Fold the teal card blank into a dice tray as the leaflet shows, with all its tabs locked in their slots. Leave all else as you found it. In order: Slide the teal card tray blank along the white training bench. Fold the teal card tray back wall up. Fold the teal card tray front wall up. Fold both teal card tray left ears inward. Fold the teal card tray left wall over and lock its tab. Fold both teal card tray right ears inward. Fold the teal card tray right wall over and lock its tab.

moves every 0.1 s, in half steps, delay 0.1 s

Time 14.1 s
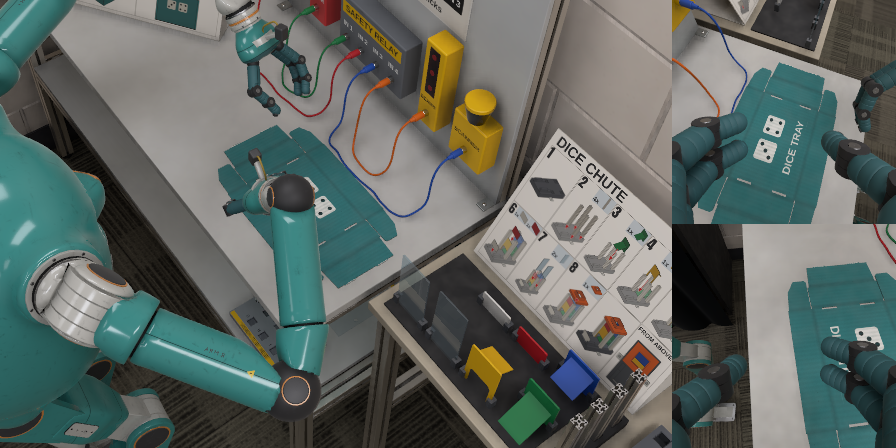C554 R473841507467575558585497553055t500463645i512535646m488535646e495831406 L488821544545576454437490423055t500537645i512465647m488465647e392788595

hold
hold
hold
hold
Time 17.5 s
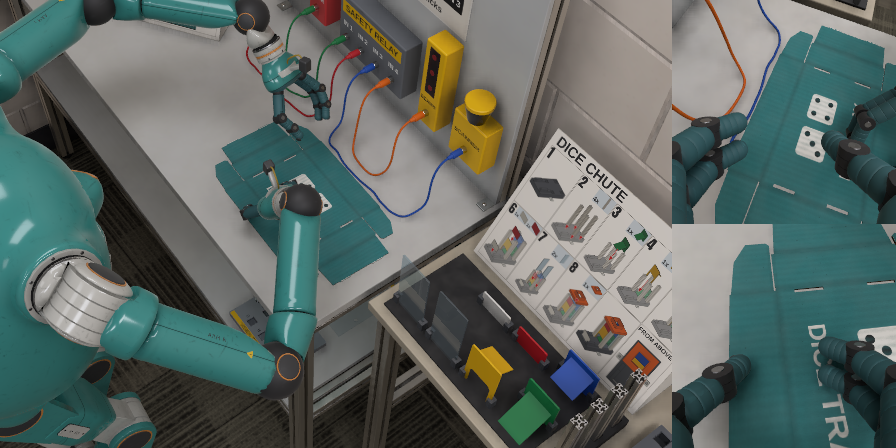C554 R475875532468574559586496551050t500466645i512533647m488533646e488849426 L497855558545577454437490423055t500537645i512465647m488465647e395807594

R454510541 L475514523
R452510543m500499501 L474514525
R452510545 L473514527
R454510544 L473514527
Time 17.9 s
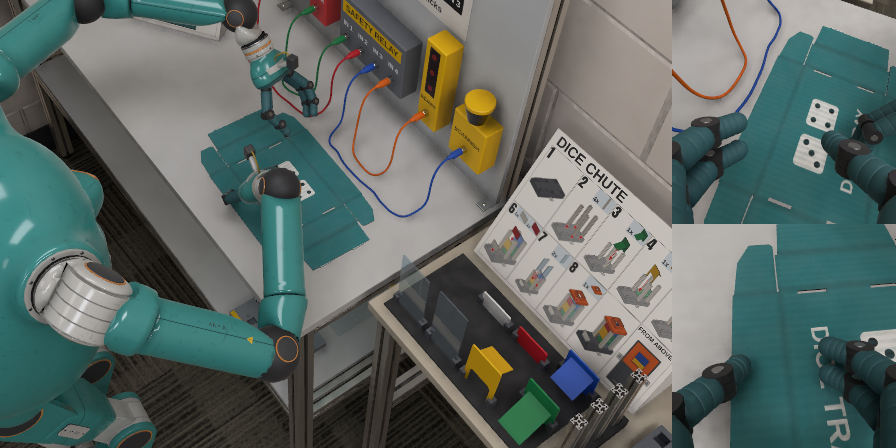C554 R466875541468574559586496551050t500466645i512533647m488534647e486851435 L491858563545577454437490423055t500537645i512465647m488465647e389808597

R455510540m500498501 L477514523501502501500
R470510524 L486508515
R487510509 L496502504500500500500
R496510501 L500500500
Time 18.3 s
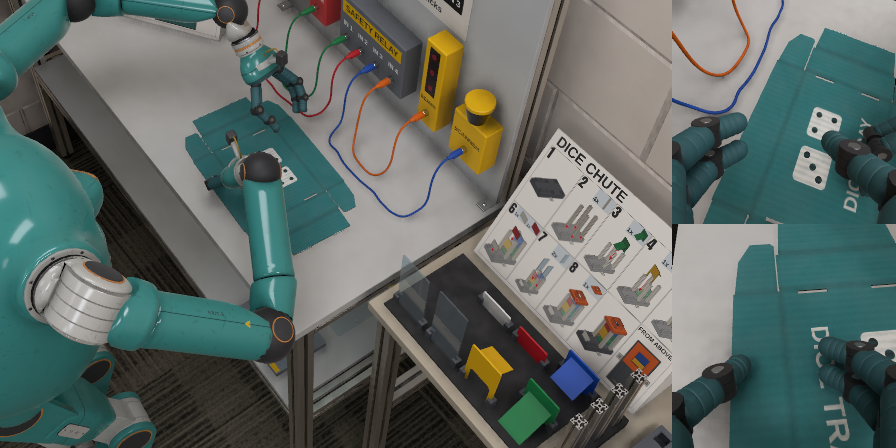C554 R459875548468574559586496551050t500466645i512533647m488534647e484852441 L486860567544577454436490423055t500537645i512465647m488465647e386809599

hold
Rm500498501
hold
R502504496497500503500 L514516495500502500500
R509494492497502503500 L539542487500504500500
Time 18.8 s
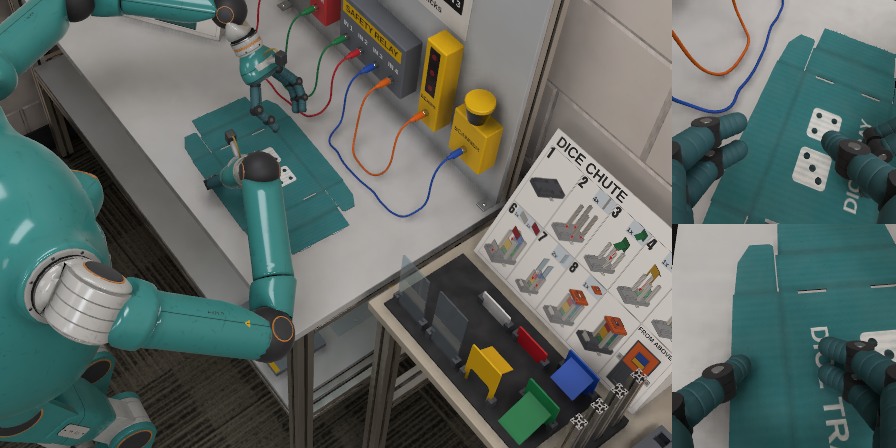C554 R459875548468574559586496551050t500466645i512533647m488534647e484852441 L488861567544577454436491424055t500537645i512465647m488465647e387810598

R516488488497506503500m500497500 L553560482500504500500e559530464
R518482487500506503500m500499499 L551562482500504500500e556530461
R510488491m500501499 L535550488500504500500
R503502495 L512540495
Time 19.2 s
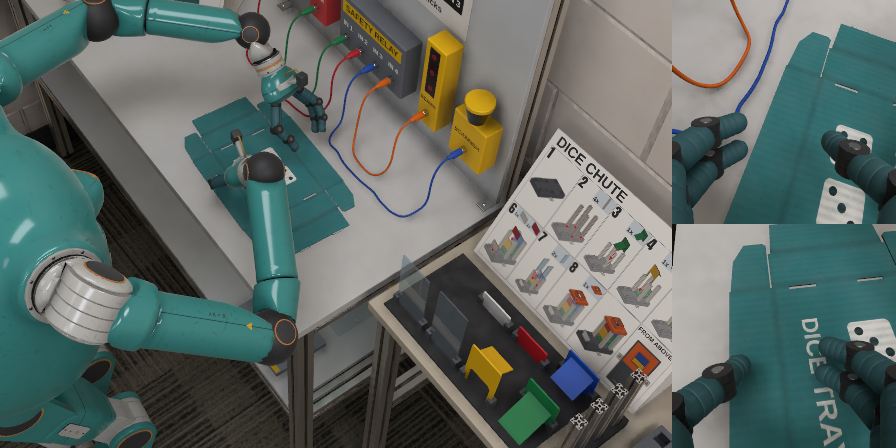C554 R462872545469574560588498548049t500466645i512533647m488532647e485851439 L497874563542577451433489426055t500537645i512465647m488465647e399817590

R500510500 L503522500
R500520500 L499516501
R500520500 L500510500
R500512500 L500506500
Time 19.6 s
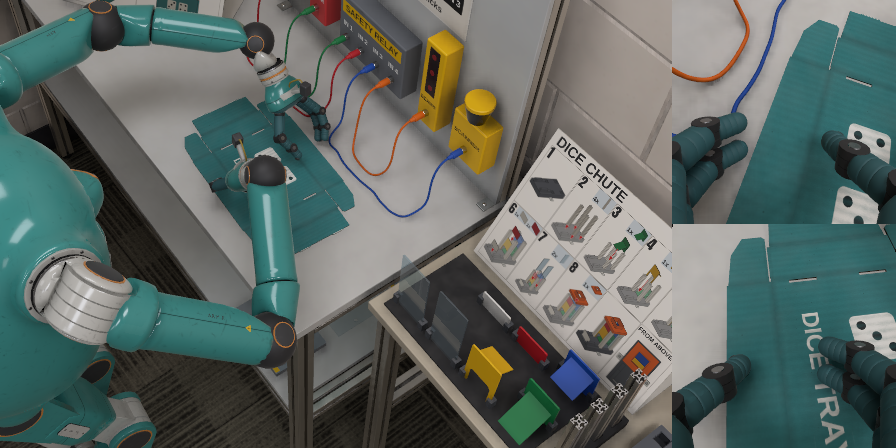C554 R462875545469574560588497548050t500466645i512533647m488533646e485852438 L498878563542577451433490426055t500537645i512465647m488465647e399819589

R499508499
hold
hold
L500504500
L500506500
